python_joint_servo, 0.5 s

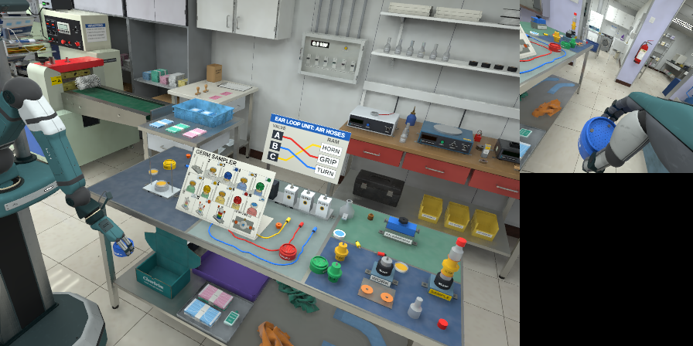R joints -5 32 131 -24 30, 542 76 932, 10 31 -94, 95 -31 0, 63, tips 15 0 125, 24 78 125, 7 79 126. Torso joints 701. Base. Camera 1315 -645 1786, -32 82 -47, 91 40 9
arm.servo_j([-0.095, 0.559, 2.289, -0.422, 0.525])
arm.gripper.move(0.063)
arm.move_thumb(0.015, 0.000, 0.125)
arm.move_index(0.024, 0.078, 0.125)
arm.move_middle(0.007, 0.079, 0.126)
torso.move(0.701)
base.move(0.000, 0.000, 0.000)

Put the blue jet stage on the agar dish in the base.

arm.servo_j([-0.349, 0.567, 2.231, -0.376, 0.528])
arm.gripper.move(0.049)
arm.move_thumb(0.016, 0.019, 0.126)
arm.move_index(0.024, 0.068, 0.124)
arm.move_middle(0.006, 0.070, 0.123)
